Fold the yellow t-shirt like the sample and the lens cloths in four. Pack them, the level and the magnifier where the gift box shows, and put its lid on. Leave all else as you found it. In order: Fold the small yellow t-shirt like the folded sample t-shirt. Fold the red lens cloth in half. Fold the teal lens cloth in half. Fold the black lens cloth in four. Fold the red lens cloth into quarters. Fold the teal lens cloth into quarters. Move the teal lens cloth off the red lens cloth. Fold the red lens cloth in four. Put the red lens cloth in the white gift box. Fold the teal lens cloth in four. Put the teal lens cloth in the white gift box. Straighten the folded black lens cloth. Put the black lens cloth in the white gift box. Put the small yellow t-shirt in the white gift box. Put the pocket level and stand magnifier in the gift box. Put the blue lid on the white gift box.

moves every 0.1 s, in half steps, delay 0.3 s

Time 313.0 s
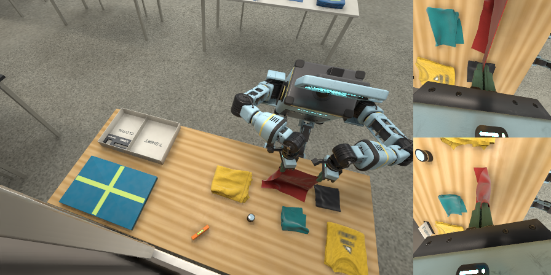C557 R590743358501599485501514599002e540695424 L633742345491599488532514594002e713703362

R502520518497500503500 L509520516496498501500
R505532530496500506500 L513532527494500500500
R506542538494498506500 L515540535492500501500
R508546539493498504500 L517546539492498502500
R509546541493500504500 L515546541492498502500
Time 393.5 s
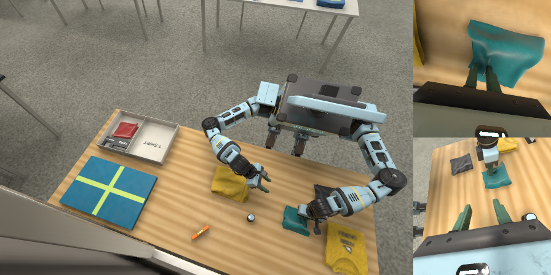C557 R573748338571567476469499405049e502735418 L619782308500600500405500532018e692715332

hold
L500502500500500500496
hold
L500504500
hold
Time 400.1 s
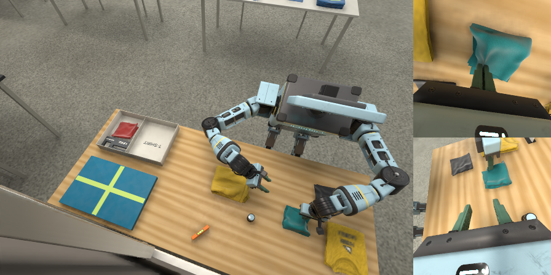C557 R573748338571567476469499405049e502735418 L619773307500600500405500532002e691711332

L498474492
L499488496
hold
hold
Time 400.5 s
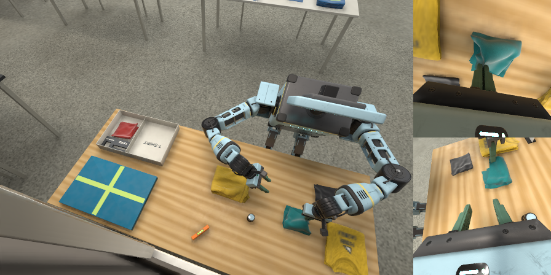C557 R573748338571567476469499405049e502735418 L618764304500600500405500532002e689707333

hold
hold
L500490500500504500500
L499476503500508500500
L497460505498512501500
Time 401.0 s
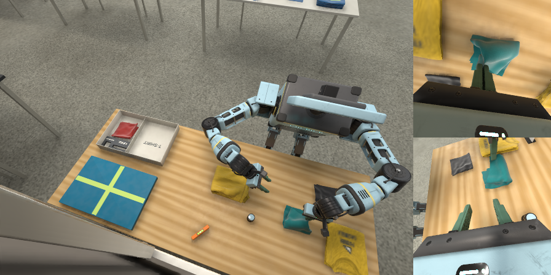C557 R573748338571567476469499405049e502735418 L618763304500600500405500532002e689706333

L498452507498514501500
L499448509498516501500
L496446508497518499500e497468509
L496448508496518499500
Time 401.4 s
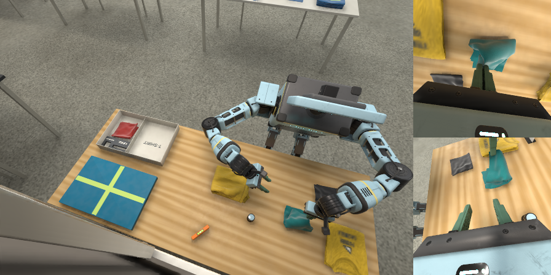C557 R573748338571567476469499405049e502735418 L617755305499600499408500540002e689703334

L497452509496520501500
L497458509499524503500
L497460509496524501500
L497464511496524501500
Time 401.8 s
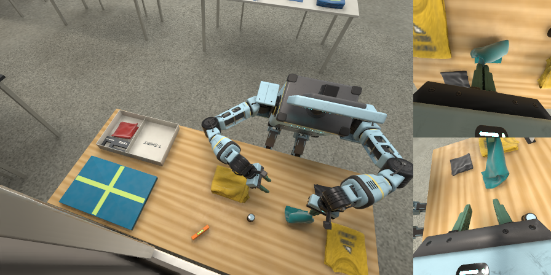C557 R573748338571567476469499405049e502734418 L617745307499600496414501550002e689698336

L497464511496526501500
L497462509497526503500
L497462511497526503500
L497464511496526501500e502480508
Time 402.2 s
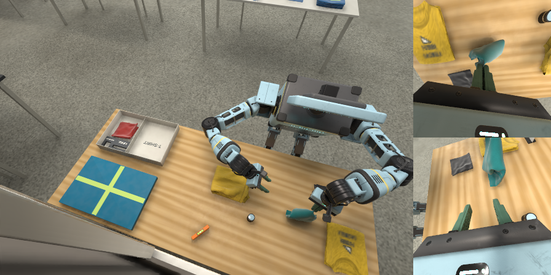C557 R573748338571567476469499405049e502735418 L616736310497600494426502568002e690694337

L495464512496526501500e500480508
L495464512496526501500e502484508
L497464509496526501500
L497462509497526503500
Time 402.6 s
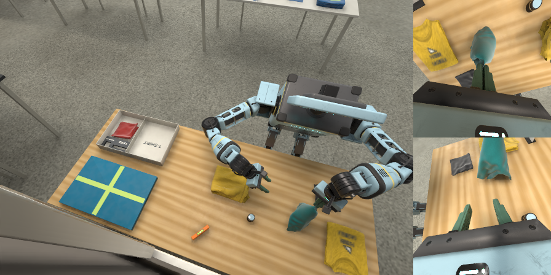C557 R573748338571567476469499405049e502734418 L615728312494600492439503579002e691691338

L495464512497526503500
L495464512496526501500
L495464510496526499500
L496466508496524499500
